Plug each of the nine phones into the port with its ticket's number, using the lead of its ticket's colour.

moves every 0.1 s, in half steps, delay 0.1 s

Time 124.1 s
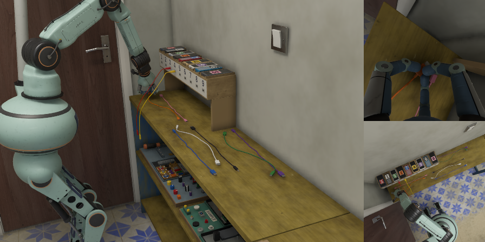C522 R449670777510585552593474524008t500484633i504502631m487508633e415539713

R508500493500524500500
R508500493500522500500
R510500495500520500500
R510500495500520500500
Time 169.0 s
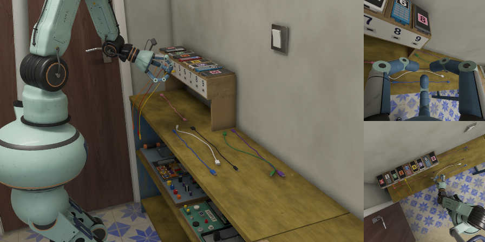C522 R485612646585552491495491401024t500480632i517510632m483510632e412502617

R533536424503532518500
R533536424503532520500
R533538424503532520500
R531538422503534518500
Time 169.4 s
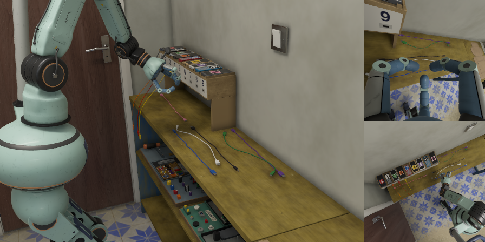C522 R491621629572563473472491404024t500480632i517510632m483510632e419504615

R533538422503534518500
R533538422503532520500
R533538422503532520500
R533538422503532518500
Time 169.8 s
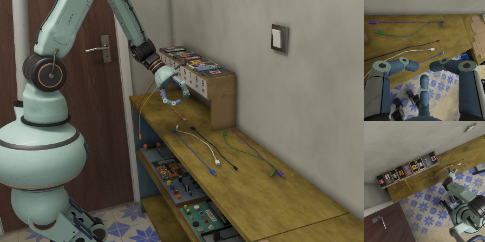C522 R498629612554573459451488414024t500480632i517510632m483510632e429509612

R533536424503532518500
R533536424503532518500
R533538424503530518500
R533540426503530518500
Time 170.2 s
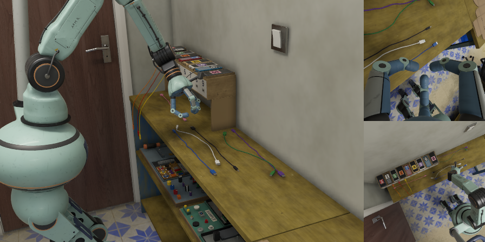C522 R504638595532581451434482427024t500480632i517510632m483510632e440515607

R534542434503528516500
R537548449503522512500
R538554463501518510500
R539558481500512506500
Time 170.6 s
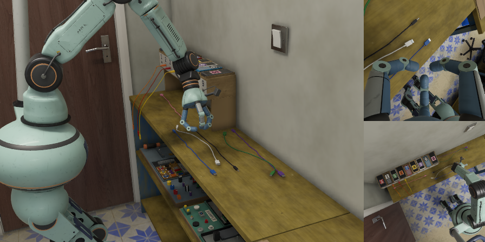C522 R511648582513585448423476440024t500480632i517510632m483510632e453527603

R538560495500506504500
R534554506
R527546510
R519532509
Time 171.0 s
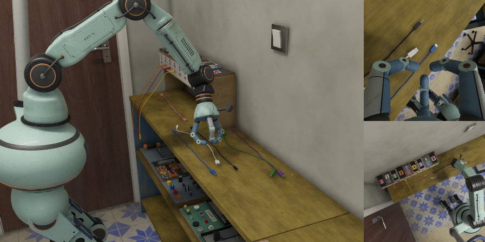C522 R519660581508585448422473444024t500480632i517510632m483510632e461539604

R512520505
R506508502
hold
R500500500
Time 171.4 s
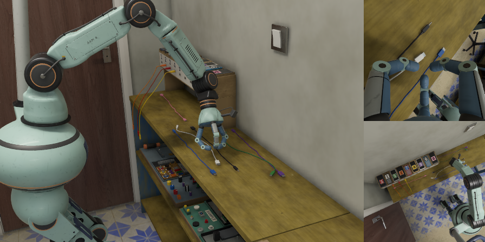C522 R521664582509585448422473444024t500480632i517510632m483510632e462542604

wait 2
R500504498
R502510496
R503518492
R505524488
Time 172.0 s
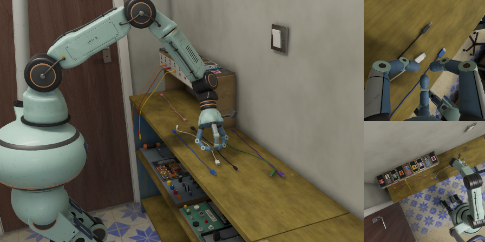C522 R521666581509585448422473444024t500480632i517510632m483510632e463544604

R507526487
R507530487
R505526488
R503522490
